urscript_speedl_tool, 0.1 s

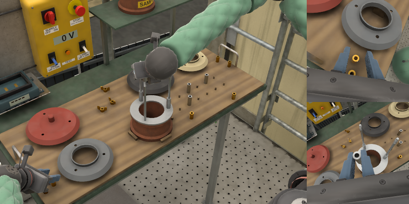R -18 723 968, -23 67 71, 95 -1 31, 15. L -316 979 753, 36 68 63, 87 0 -50, 34. Base. Camera 1043, 1 66 75, 100 -1 0

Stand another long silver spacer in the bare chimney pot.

speedl(in_tool([-0.015, -0.002, 0.014, 0.00, 0.00, 0.00]), a=5) # right
rq_move(255) # right
speedl(in_tool([0.000, 0.000, 0.000, 0.00, 0.00, 0.00]), a=5) # left
rq_move(176) # left
set_base([0.000, 0.000, 0.00])
